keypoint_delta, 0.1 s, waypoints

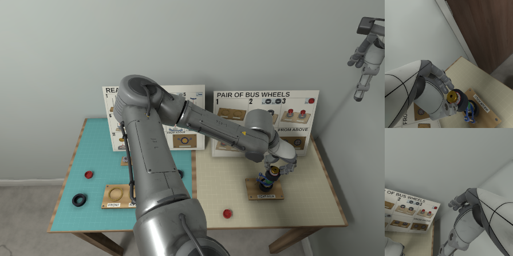R 373 354 410, 0 100 0, 40 0 92, 104, tips 9 -10 133, 25 112 135, 7 113 135, -11 113 131. L 286 731 369, -2 100 0, -99 -2 16, 30, tips 15 -28 134, 25 -74 135, 7 -74 136, -11 -44 70. Base. Camera 908, -1 80 60, 100 1 0

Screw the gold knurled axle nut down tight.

R499501501501500499501500499 L498502498506501490499500510t500500500i500500500m500500500r500500500 B500500499
